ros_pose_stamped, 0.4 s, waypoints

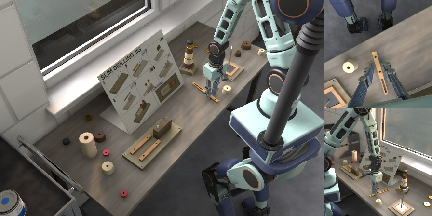R 365 38 30, 0 0 -100, -15 99 0, 31. Base. Camera -482 812 1135, 59 -35 -73, -51 -86 0
pose: {position: {x: 0.3649, y: 0.0375, z: 0.0296}, orientation: {x: 0.077, y: -0.997, z: 0.000, w: 0.001}}
gripper: {position: 0.0310}
base: {forward: 0.0000, left: 0.0000, turn_left: 0.000}

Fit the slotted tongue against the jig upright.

pose: {position: {x: 0.3649, y: 0.0375, z: 0.0196}, orientation: {x: 0.083, y: -0.997, z: 0.002, w: -0.002}}
base: {forward: -0.0003, left: -0.0003, turn_left: 0.000}
